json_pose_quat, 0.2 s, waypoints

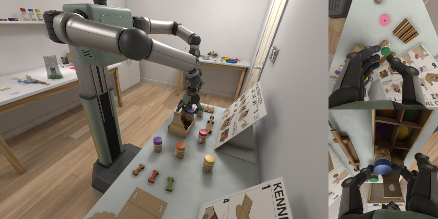R 551 91 107, -4 32 -95, -99 -14 0, 38, tips 0 -30 145, 23 78 145, 0 26 146, -23 78 145. L 522 281 169, 23 -23 -95, 79 61 5, 14, tips 0 17 145, 23 -15 147, 0 -15 147, -23 -15 147. Base. Camera 732 -660 566, -37 78 -51, 90 44 2
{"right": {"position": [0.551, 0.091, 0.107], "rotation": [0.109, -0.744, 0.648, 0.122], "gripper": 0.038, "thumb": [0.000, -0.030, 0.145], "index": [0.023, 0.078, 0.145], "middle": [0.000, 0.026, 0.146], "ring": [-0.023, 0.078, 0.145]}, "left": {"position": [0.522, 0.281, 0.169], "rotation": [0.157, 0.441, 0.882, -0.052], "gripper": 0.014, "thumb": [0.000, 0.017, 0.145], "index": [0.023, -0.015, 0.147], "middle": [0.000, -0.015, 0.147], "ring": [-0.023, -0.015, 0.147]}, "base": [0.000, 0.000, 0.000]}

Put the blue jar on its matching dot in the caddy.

{"right": {"position": [0.551, 0.091, 0.077], "rotation": [0.110, -0.744, 0.648, 0.121], "gripper": 0.024, "thumb": [0.000, -0.021, 0.143], "middle": [0.000, 0.015, 0.143]}, "left": {"position": [0.523, 0.282, 0.169], "rotation": [0.158, 0.441, 0.882, -0.053], "thumb": [0.000, 0.018, 0.145], "ring": [-0.023, -0.016, 0.146]}, "base": [0.000, 0.000, -0.001]}
